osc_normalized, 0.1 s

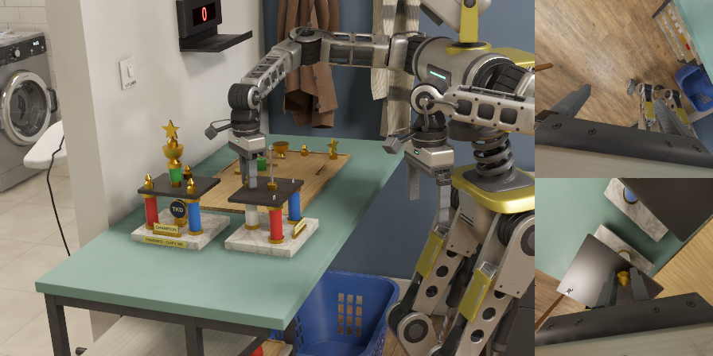R 538 -136 145, 0 0 -100, 22 -98 0, 23. L 308 350 229, 0 0 -100, 0 -100 0, 110. Base. Camera 937 1616 793, -23 -91 -34, -96 26 -5

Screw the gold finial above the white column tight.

[0.000, 0.000, 0.000, 0.003, 0.000, -0.300, 1.00, 0.000, 0.000, 0.000, 0.000, 0.000, 0.000, -1.00, 0.000, 0.000, 0.000]
